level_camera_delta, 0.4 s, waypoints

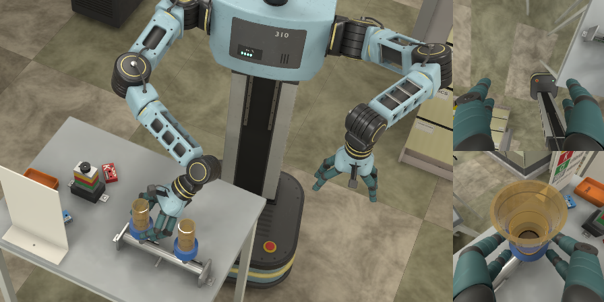R -97 1598 1028, -63 73 -25, -37 0 93, 57, tips 19 -36 130, 19 37 131, -19 37 131, -19 -36 131. L 371 1395 1024, 0 100 0, -98 0 19, 112, tips 19 66 131, 19 -66 131, -19 -66 131, -19 66 131. Base. Camera 1720, 5 78 62, 100 -7 0

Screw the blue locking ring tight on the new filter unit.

R496493503495401503505t499498501i500503500m500502500r500498500 L500500501500500500500 B500500500
